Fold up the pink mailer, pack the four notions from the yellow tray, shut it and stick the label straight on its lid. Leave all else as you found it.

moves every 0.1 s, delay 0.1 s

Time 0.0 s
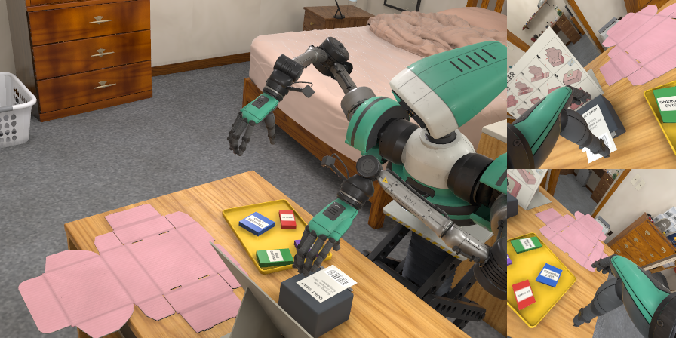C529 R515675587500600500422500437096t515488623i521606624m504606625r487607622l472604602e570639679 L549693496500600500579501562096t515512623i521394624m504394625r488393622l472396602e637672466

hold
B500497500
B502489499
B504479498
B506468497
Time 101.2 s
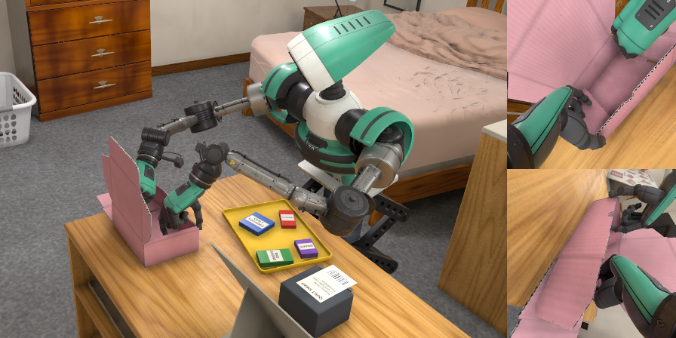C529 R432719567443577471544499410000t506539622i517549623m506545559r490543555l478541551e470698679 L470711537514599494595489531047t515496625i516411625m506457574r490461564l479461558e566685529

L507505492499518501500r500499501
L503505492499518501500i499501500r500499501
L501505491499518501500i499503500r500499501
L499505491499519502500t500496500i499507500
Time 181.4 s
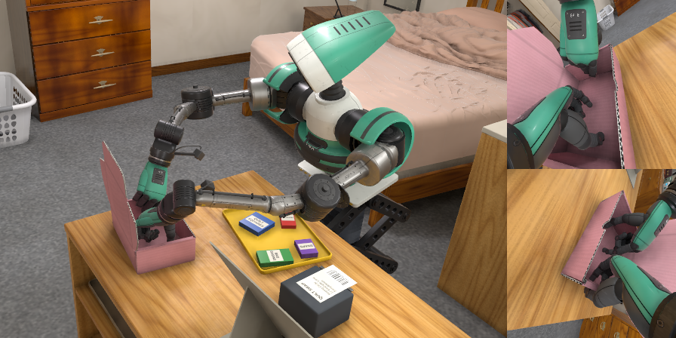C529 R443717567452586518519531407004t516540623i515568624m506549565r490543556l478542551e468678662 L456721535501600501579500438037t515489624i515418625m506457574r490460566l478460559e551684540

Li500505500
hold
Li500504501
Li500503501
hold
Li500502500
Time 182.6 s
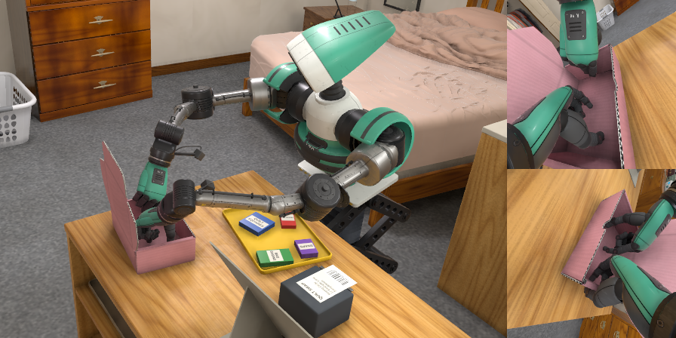C529 R443717567452585520519532407002t517541622i516567624m506549565r490543556l478542551e468678661 L456721535501600501579500438035t515488625i515420625m506457574r490460566l478460559e551684540

R495497500 Li500499500
R495497500501500499500i502482494 Lt503496500
Li499498500
Rt500522490
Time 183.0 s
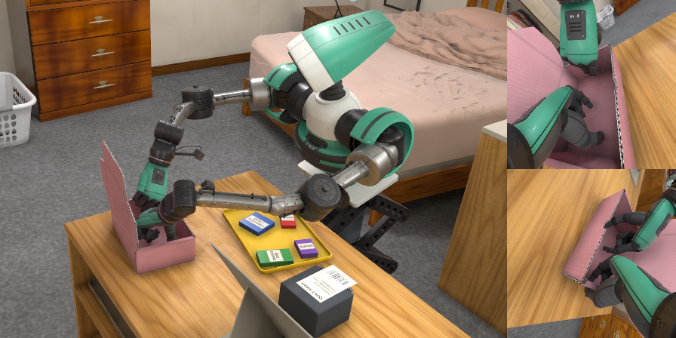C529 R443717567451585520519533407000t516541622i517564623m506549565r490543556l478542551e468678661 L456721535501600501579500438035t516487624i515419625m506457574r490460566l478460559e551684540

R498497499499501499500
Rt501522489i502485494 Lt503498500
hold
Lt502499500
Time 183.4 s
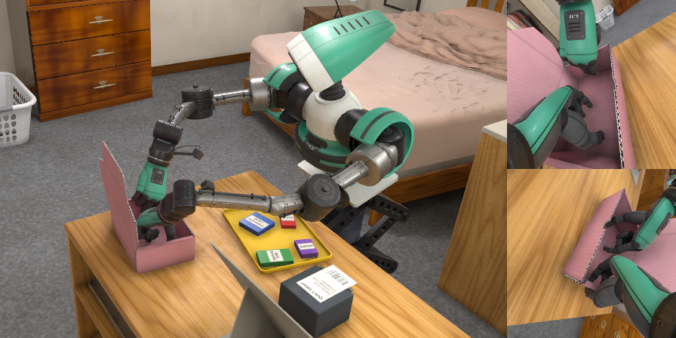C529 R442717567452585520519533407000t516541622i517562623m506549565r490543556l478542551e468678661 L456721535501600501578500438035t516487624i515418626m506457574r490460566l478460559e551684540

Lt502499501
Li499499500
Li500498500
Lt502500501
R497496499t501519491i502486495
R497491499499503496500t500517493i501489496
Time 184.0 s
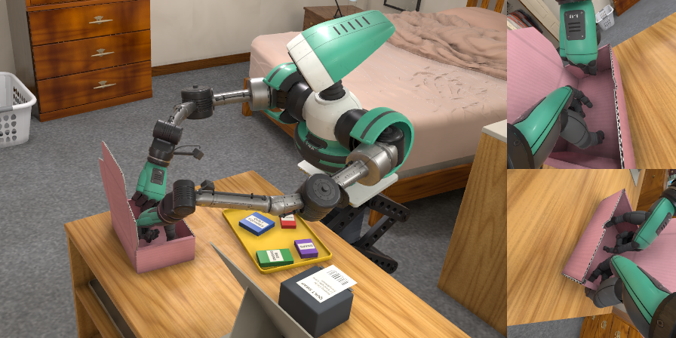C529 R442717567452585521519533407000t516541622i517562623m506549565r490543556l478542551e468678661 L456721535501600501579500438035t516487624i515418625m506457574r490460566l478460559e551684540

R496486499497504492500t500515494i501491497 Li499498500
R495486500493504490500t501514494i501492497 Lt501501500
R494490501490504489500t502514494i501494498m500498500
R495495501489503489500t502519493i500491498m500498499 Lt501503500
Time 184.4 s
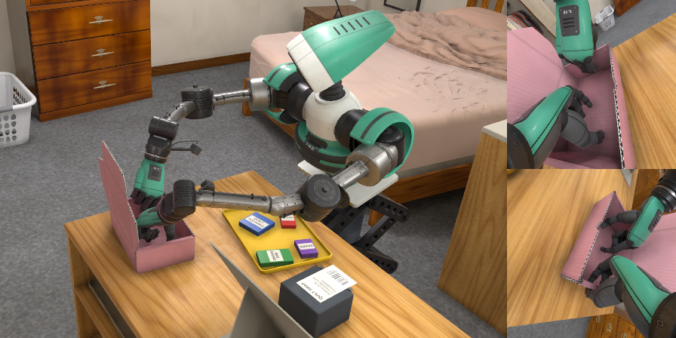C529 R442714567460589519518528406000t514541622i517562623m506549566r490543556l478542551e468678661 L456721535501600501579500438034t516486624i515417625m506457574r490460566l478460559e551684540

R496498500489502490500t502515495i500488497m500499498
R496499499489502490500t502513495 Lt501502501
R496500499490502491500t503514495i501485495m500499498
R496505499493501494500 Li501498501
